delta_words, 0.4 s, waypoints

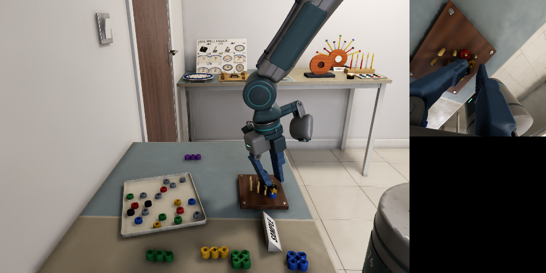R 179 395 674, 23 97 9, 90 -25 37, 22. Base. Camera 432, -1 38 93, 100 3 0

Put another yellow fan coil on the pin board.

R left 15 up 27 near 5 tipaway 0 close 3 B500500500
